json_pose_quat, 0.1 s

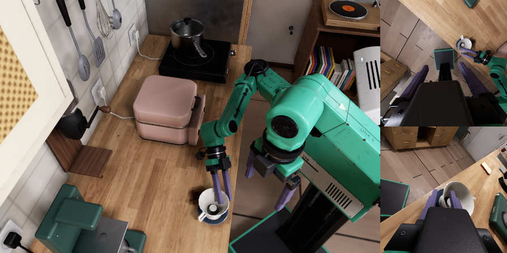R 345 -167 66, 29 76 -58, 91 -3 41, 32. L 390 -24 402, 0 0 -100, 0 -100 0, 80. Camera 684 138 949, -36 -54 -76, -84 55 0
{"right": {"position": [0.345, -0.167, 0.066], "rotation": [0.152, -0.576, -0.678, -0.430], "gripper": 0.032}, "left": {"position": [0.390, -0.024, 0.402], "rotation": [0.001, -1.000, 0.000, 0.001], "gripper": 0.080}}

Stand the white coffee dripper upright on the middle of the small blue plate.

{"right": {"rotation": [0.153, -0.578, -0.679, -0.426], "gripper": 0.035}}
